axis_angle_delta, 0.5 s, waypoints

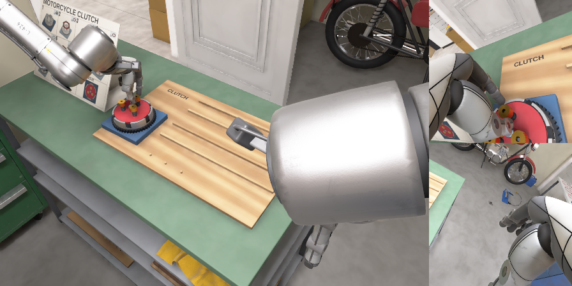R 535 -318 304, 0 0 -100, 100 0 0, 104, tips 9 -10 133, 25 112 135, 7 113 135, -11 113 131. L 598 334 93, 0 -1 -100, -77 -64 1, 12, tips 15 -31 134, 17 -71 136, 7 -47 79, -11 -44 71. Camera 283 -392 659, 45 55 -71, 76 -65 -2

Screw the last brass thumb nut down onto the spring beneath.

right position: 0.0 -0.1 0.0; rotation: 0.96 -0.16 0.23 0.1
left position: -0.1 -0.1 0.1; rotation: 0.02 0.01 1.00 50.5; thumb: 0.0 0.0 0.0; index: 0.0 0.0 0.0; middle: 0.0 0.0 0.0; ring: 0.0 0.0 0.0
